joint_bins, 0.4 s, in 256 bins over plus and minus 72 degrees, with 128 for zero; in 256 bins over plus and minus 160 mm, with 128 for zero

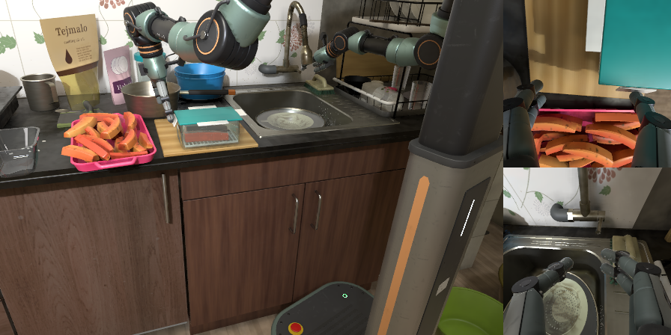R joints 3 9 89 -6 -37 108, 628 -327 939, 81 -16 -56, -19 -98 0, 40, tips 0 -29 145, 12 28 146, -12 28 146. L joints 23 18 74 27 -98 -21, 534 327 913, 1 -19 -98, -95 30 -6, 124, tips 0 71 145, 12 -70 146, -12 -69 146. Torso joints 853. Base. Camera -392 734 1238, 70 -54 -46, -60 -80 3

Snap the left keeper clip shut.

128 128 128 128 128 128 81 128 128 128 128 128 128 128 128 128 128 128 130 129 126 129 248 128 128 128 128 128 128 128 128 128 128 128 128 128
